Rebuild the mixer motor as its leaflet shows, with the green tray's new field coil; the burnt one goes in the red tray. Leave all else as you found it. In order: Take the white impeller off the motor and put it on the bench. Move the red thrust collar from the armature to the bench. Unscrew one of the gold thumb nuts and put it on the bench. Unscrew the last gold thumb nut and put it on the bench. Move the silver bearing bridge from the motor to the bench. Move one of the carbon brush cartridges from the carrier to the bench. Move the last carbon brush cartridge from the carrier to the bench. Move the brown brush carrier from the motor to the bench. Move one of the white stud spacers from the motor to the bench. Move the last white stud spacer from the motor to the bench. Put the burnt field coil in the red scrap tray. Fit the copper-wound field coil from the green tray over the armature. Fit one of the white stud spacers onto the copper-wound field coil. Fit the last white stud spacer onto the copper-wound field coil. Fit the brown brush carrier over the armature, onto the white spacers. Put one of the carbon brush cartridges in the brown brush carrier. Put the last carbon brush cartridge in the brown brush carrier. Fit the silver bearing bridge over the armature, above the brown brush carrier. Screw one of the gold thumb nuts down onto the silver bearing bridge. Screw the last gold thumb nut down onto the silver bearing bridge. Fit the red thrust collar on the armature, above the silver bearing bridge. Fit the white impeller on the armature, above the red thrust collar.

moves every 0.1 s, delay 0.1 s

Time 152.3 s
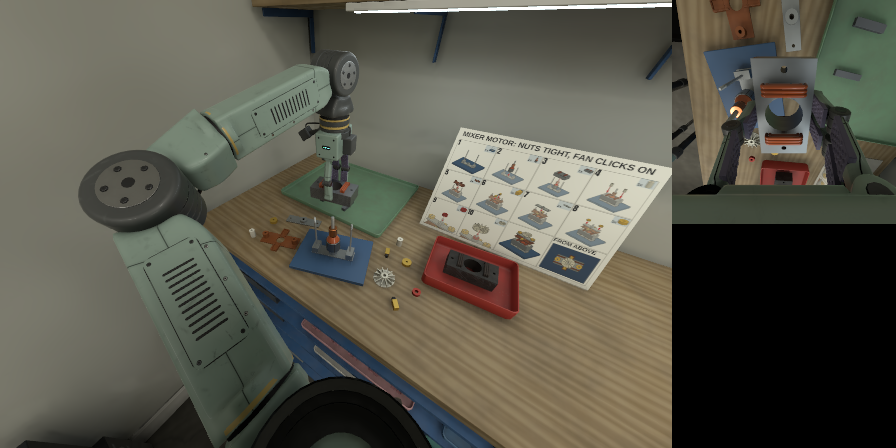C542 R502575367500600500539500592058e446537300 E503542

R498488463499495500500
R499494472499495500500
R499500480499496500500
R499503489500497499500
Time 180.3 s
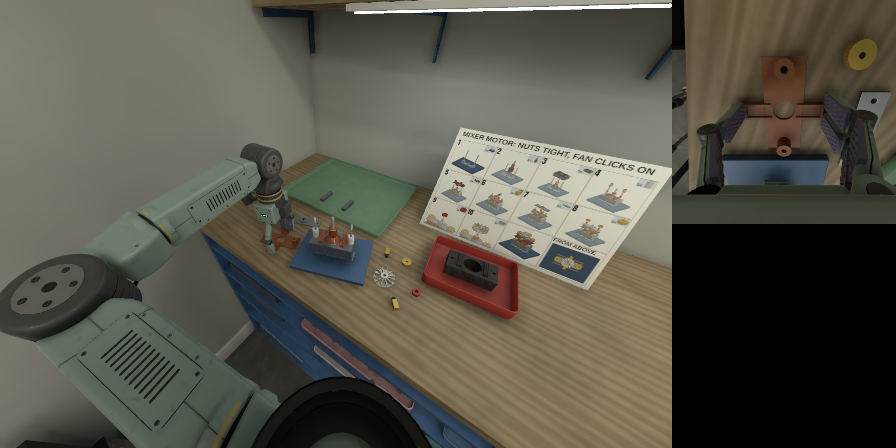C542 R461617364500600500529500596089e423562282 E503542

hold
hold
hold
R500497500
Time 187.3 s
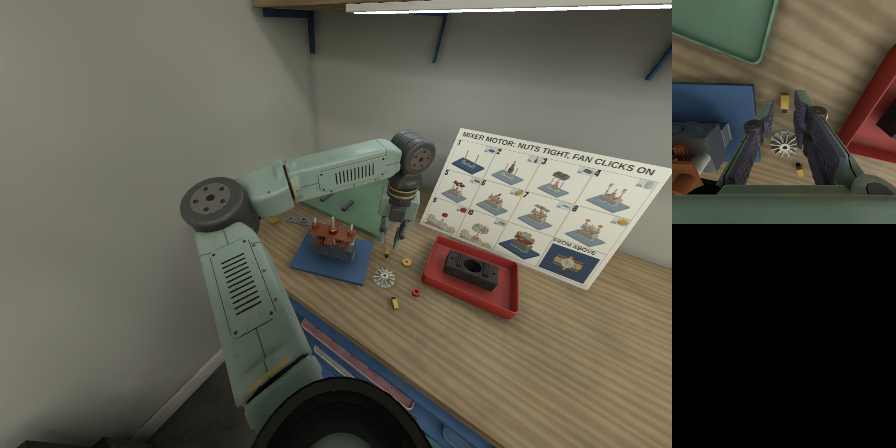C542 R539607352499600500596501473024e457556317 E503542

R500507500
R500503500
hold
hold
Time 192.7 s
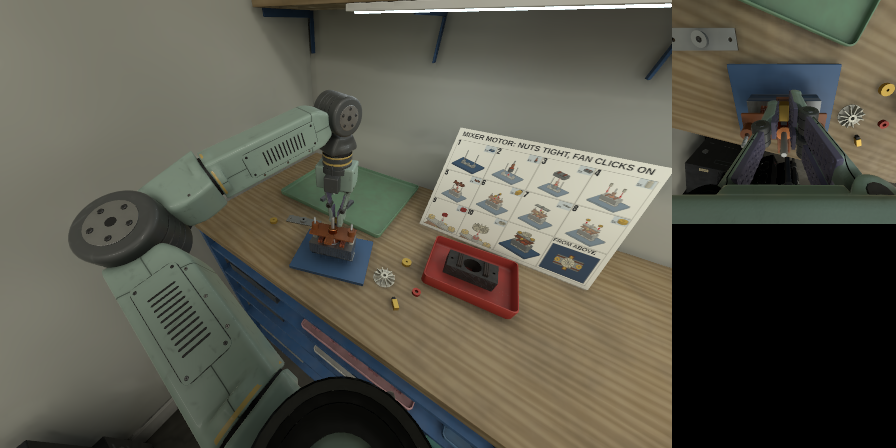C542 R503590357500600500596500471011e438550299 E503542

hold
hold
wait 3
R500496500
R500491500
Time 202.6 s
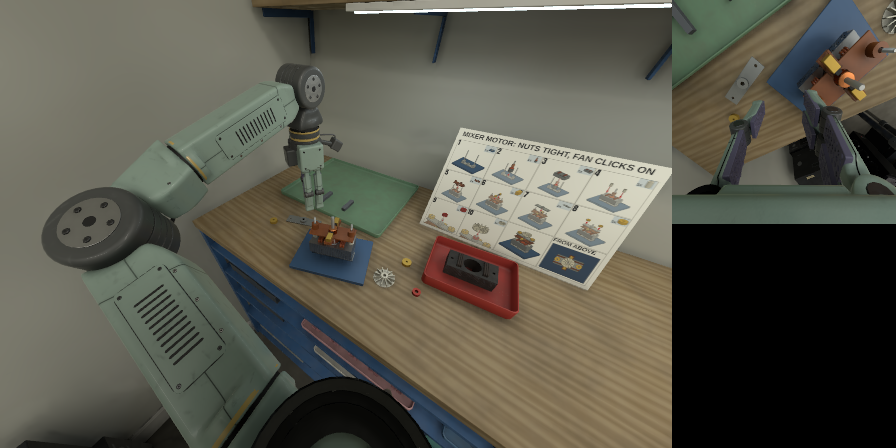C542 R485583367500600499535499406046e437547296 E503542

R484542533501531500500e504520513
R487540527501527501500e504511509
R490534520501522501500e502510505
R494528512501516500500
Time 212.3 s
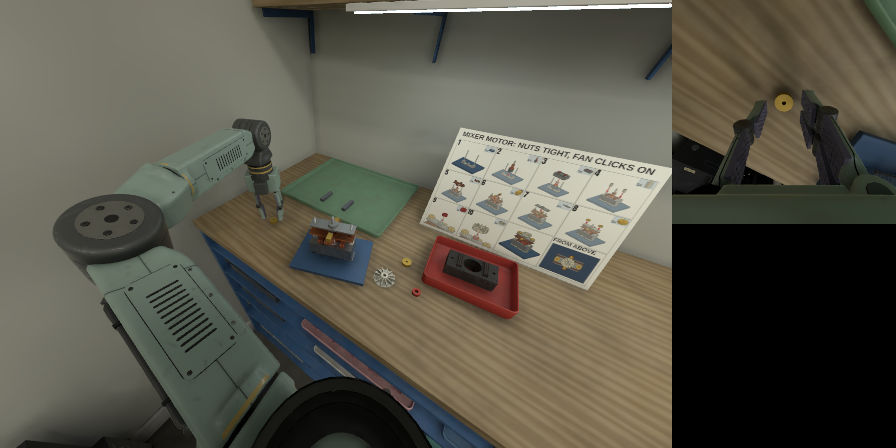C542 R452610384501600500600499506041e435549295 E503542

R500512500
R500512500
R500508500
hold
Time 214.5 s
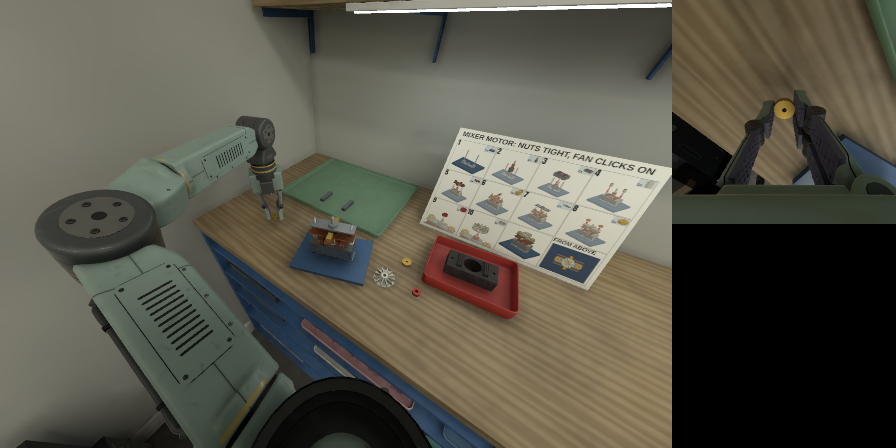C542 R456606381500600500594500533022e435546293 E503542

R531465474500461499500e496492488
R531467473499462499500e499488489
R532469472499462500500e500489492
R533470472499460500500e501490493
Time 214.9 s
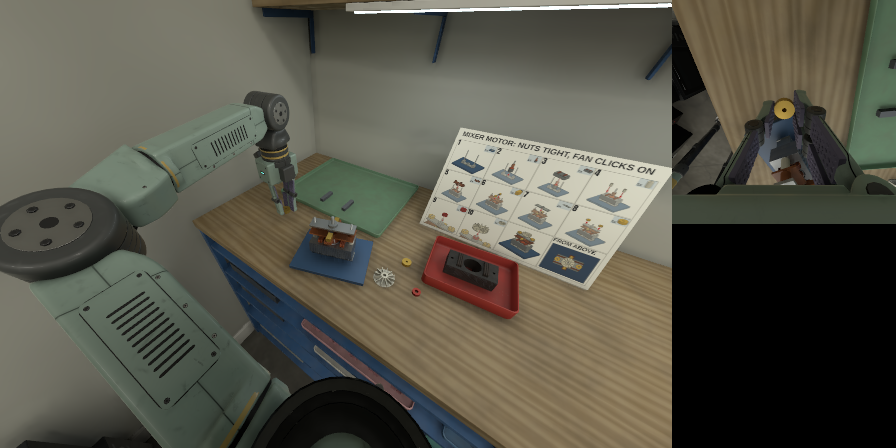C542 R469591370500600501562499578022e433541287 E503542

R533472472499459499500e501493495
R532477473499460499500e503489494
R528484476499463499500e502493497
R522493482500468499500e501496497
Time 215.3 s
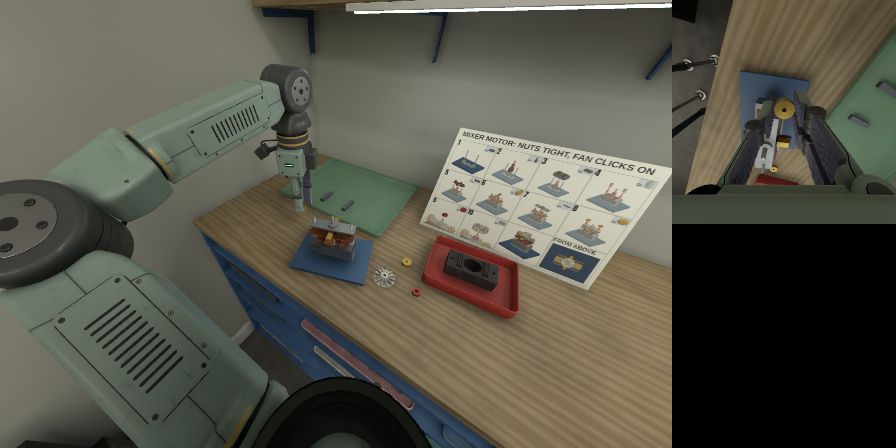C542 R482579358499600501508499600022e434537284 E503542

R515501488500474499500e501495496
R509505493499481499500
R504506497499490500500
R501504499500496500500
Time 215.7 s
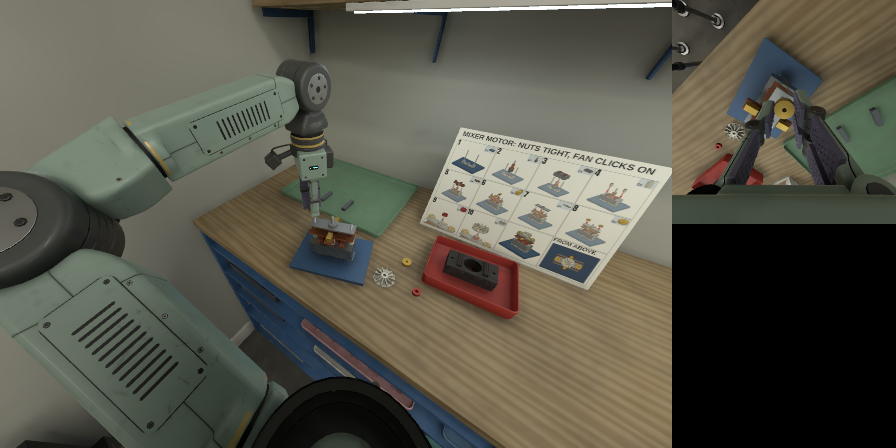C542 R489578352500600500469500595022e434534282 E503542

hold
hold
hold
R499502500
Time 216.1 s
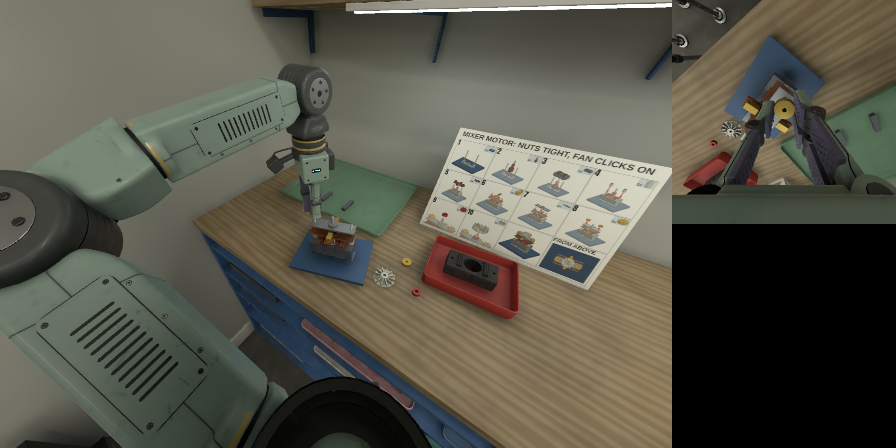C542 R490579352500600500465500594022e434534282 E503542

R499504500
R499506500
R500507499
R500507499
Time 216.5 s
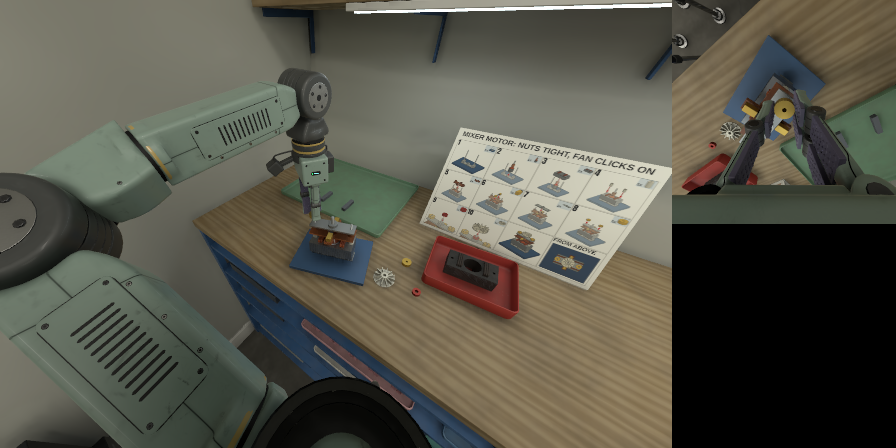C542 R489581352500600500465500594022e434534282 E503542

R500507500
R500506500
hold
R500501500
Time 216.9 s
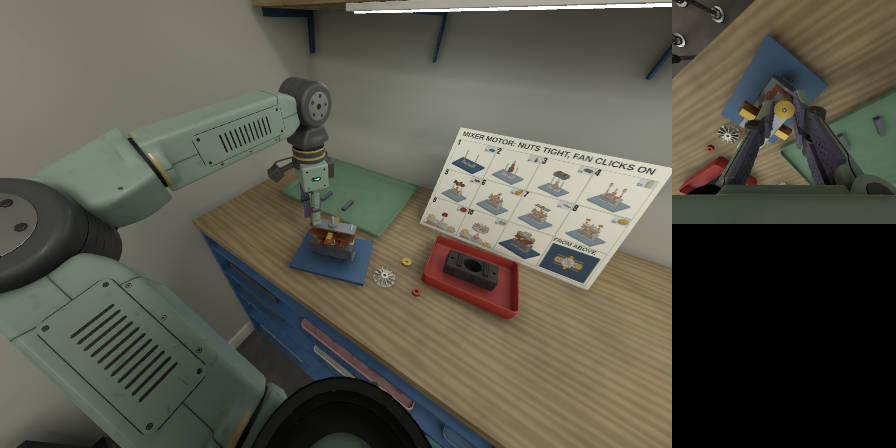C542 R490584352500600500465500594022e433536282 E503542

hold
hold
R500501500500524500500
R499501500500548500500
R500501500499557500500e494525512
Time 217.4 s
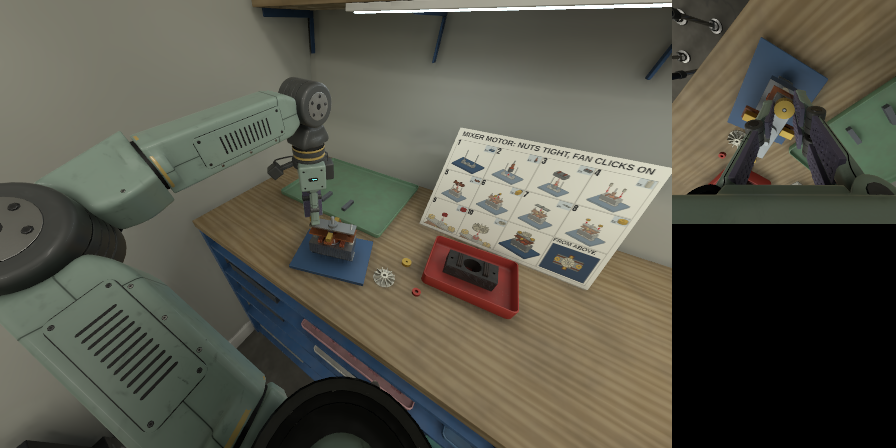C542 R489584352500600500489500599022e433537283 E503542

R500501500500558500500
R500501500500560500500
R500501501500559500500e499509505
R500501501500558500500e500503502
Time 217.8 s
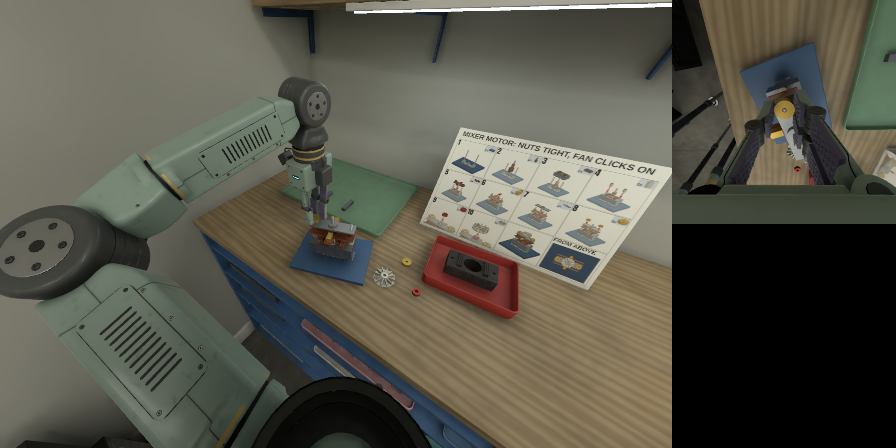C542 R489584352500600500568500574022e431547287 E503542

R500501501500559500500e501498500
R500501500500558500500e500503502
R500501500500559501500e500499500
R500501500500559501500e500501501
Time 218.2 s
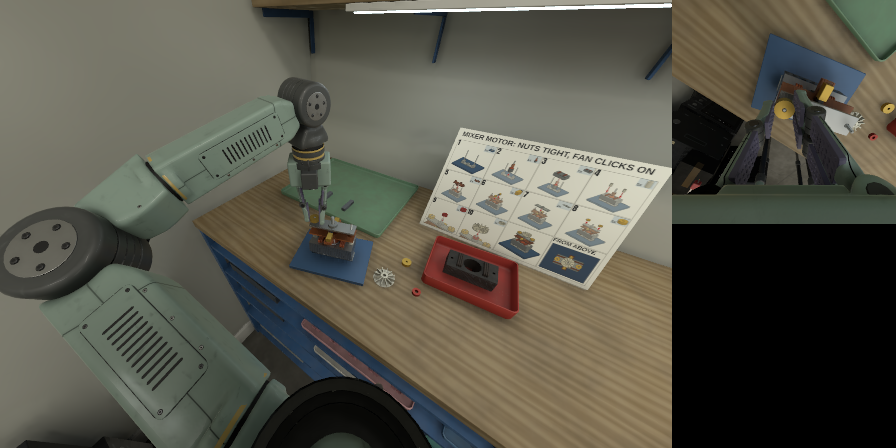C542 R489584352500600500600500494022e431548288 E503542

R500501500500558500500e500499499
R501501500500559500500e500502501
R501501500500558501500e501499501
R500501500500558500500e500503502
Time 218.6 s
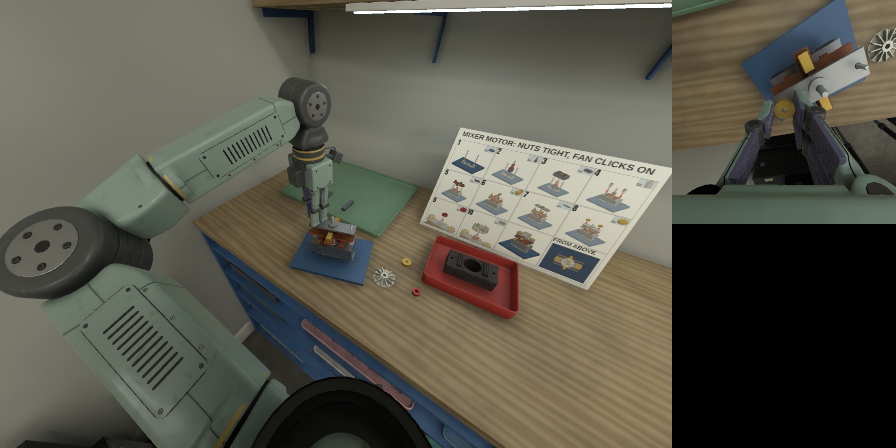C542 R490584352500600500561500421022e431548288 E503542

R500501500500560500500e500499499
R500501500500558500500e500497498
R500501500500559500500e500498499
R500501500500558500500e500500500
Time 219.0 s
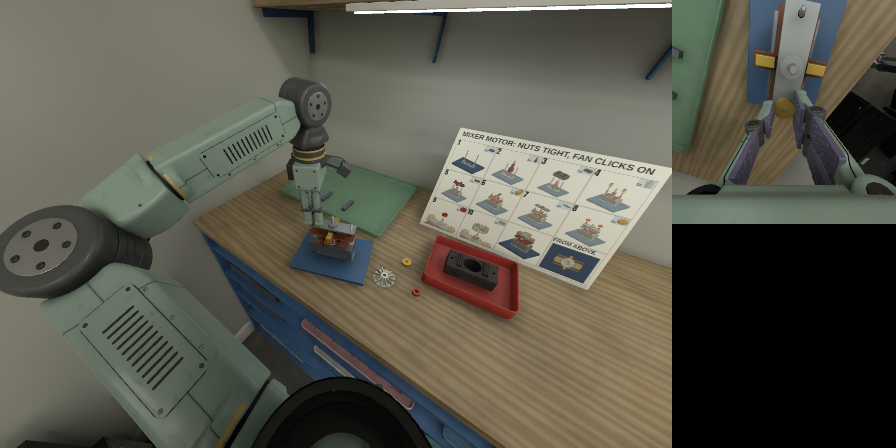C542 R490584352500600500476500403022e431547288 E503542

R500501500500557500500e500501500
R500501500500559500500e500501500
R500501500500559500500e500501501
R500501500500559500500e499501500
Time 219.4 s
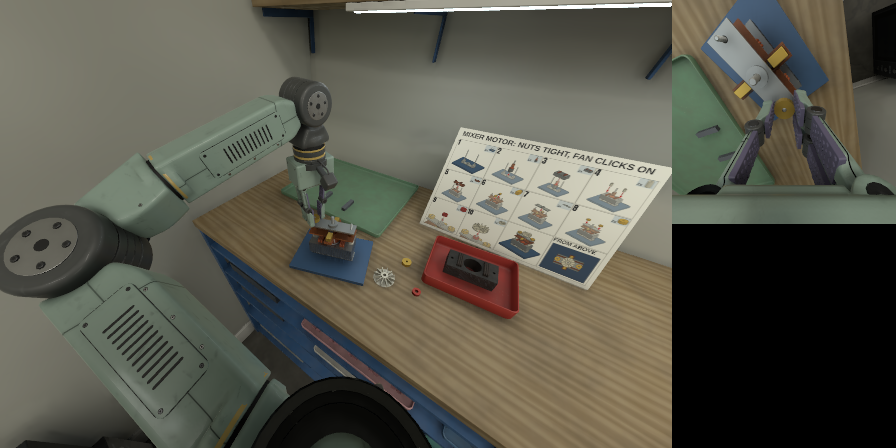C542 R490584352500600500411500455022e431547288 E503542

R500501500500559500500e500501501
R500501500500559500500
R500501500500555500500
R500501500500535500500
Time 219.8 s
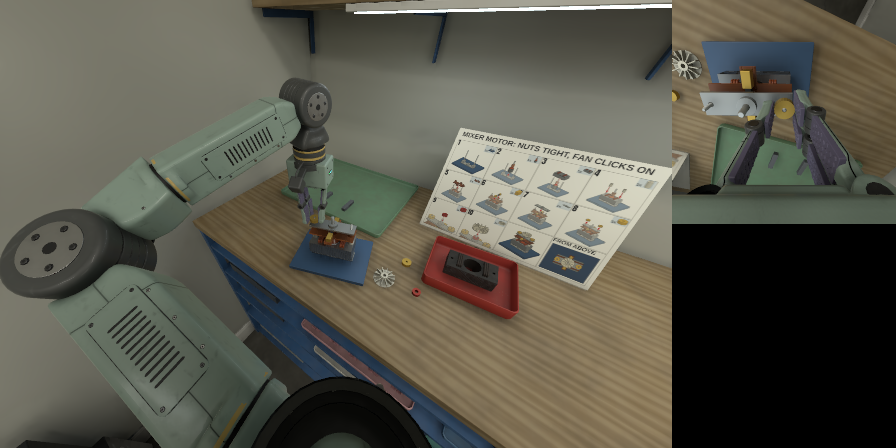C542 R490584352500600500408500539022e431549289 E503542

R500501500500512500500
hold
hold
R500501501500475500515e500489494
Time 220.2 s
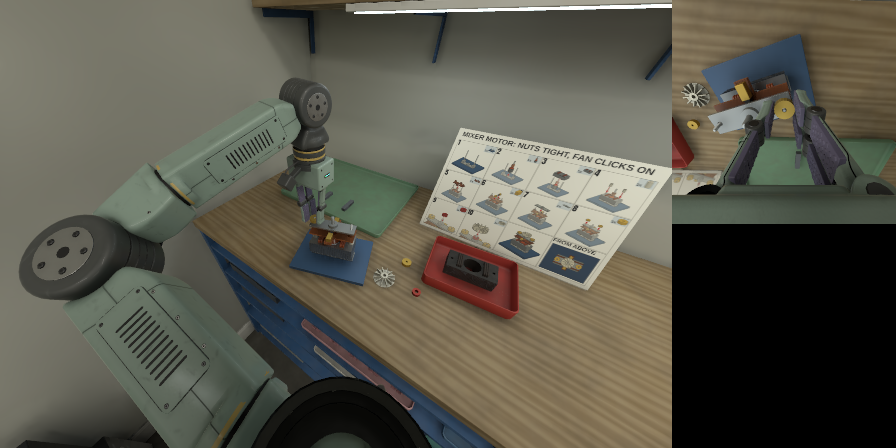C542 R490584352500600500418500557022e431553290 E503542

R500501501500450500509
R500500501501439500500
R500499500501438500500
R500499500500439500500e505475488
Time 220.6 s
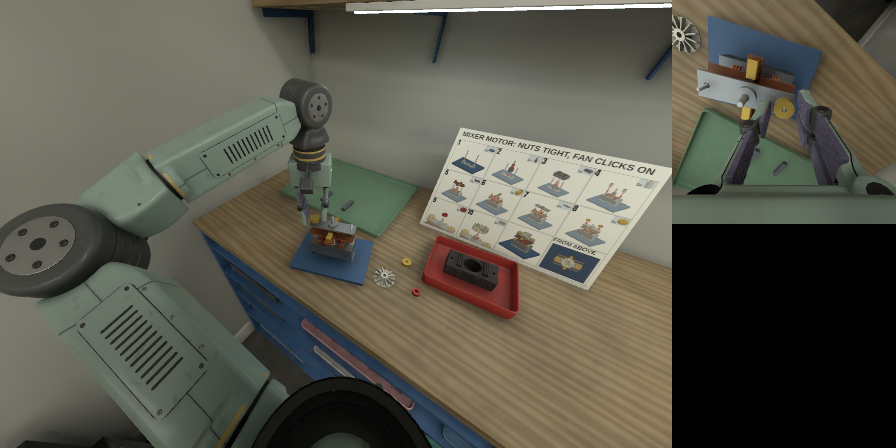C542 R490585352500600500400500491031e431546287 E503542

R500500500500439500500e505479490
R500500500500441500500e501492495
R500500500501440499500e498504501
R500500501501439499500e499501500
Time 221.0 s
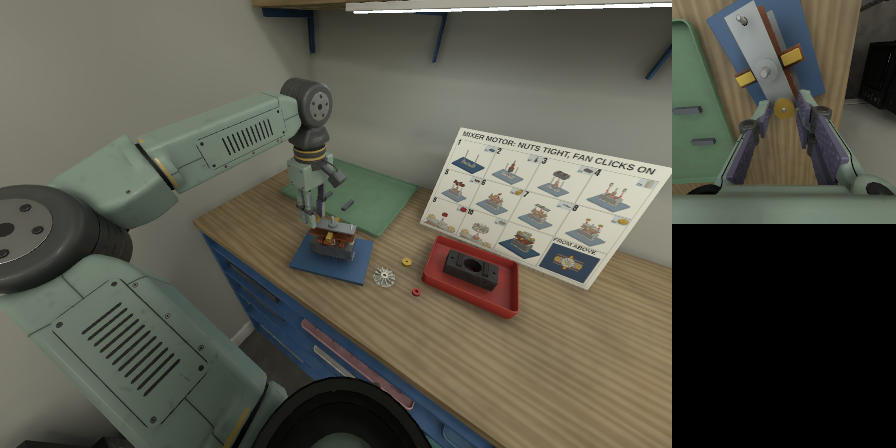C542 R490584352500600500445500416031e433539284 E503542

R500500500500440500500e500500500
R500499500500439500500e500500500
R500500500500441500500e500500499
R499500500500440500500e499501500
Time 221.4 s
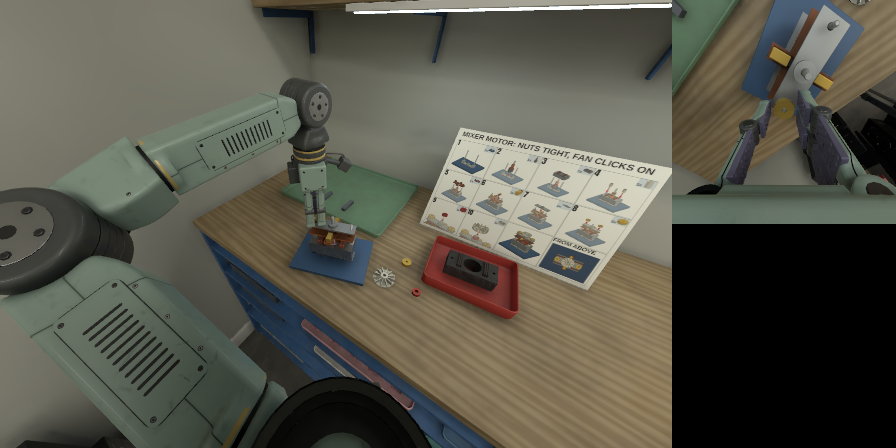C542 R490584352500600500530500405031e432539284 E503542

R500500500500439500500e500498499
R500500500500440500500e500500500
R500500499500440500500e500500499
R500499500500440500500e500499499
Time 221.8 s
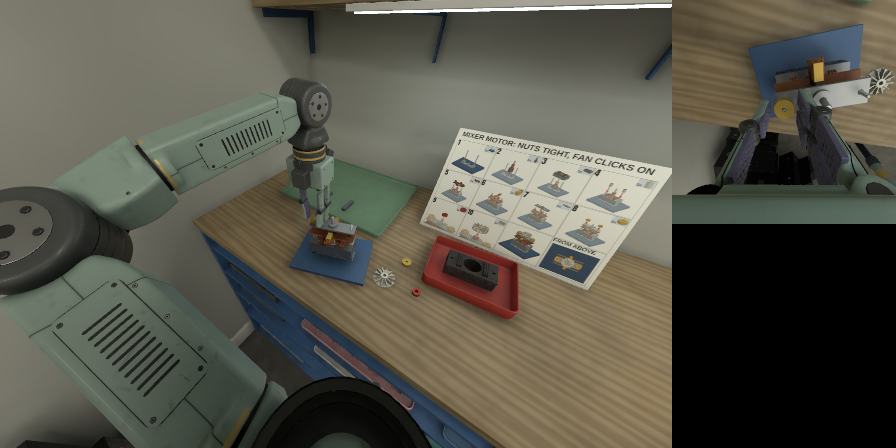C542 R489584352500600500593500464031e432539284 E503542

R500499500500440500500e500500500
R500500500500440500500e500498499
R500500500500439500500e499501500
R500500500500440500500e499503501
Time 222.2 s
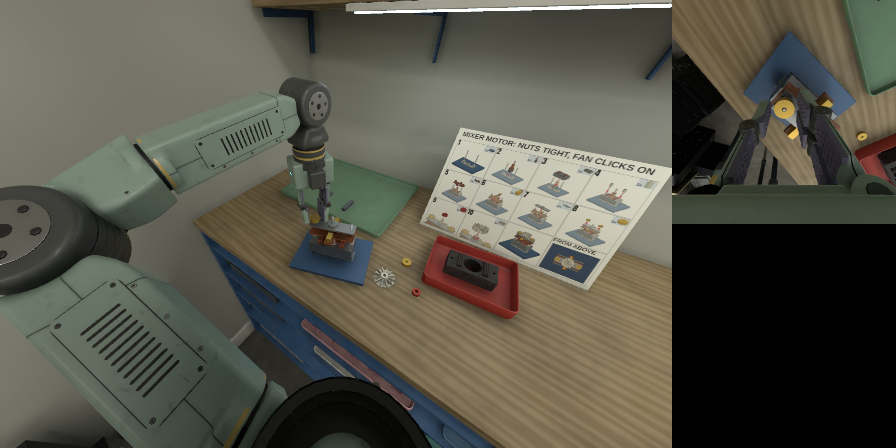C542 R489584352500600500586500551031e433539284 E503542

R500500500500440500500e500501500
R500500500500440500500e500502501
R500500500500439500500e501497499
R501500500500440500500
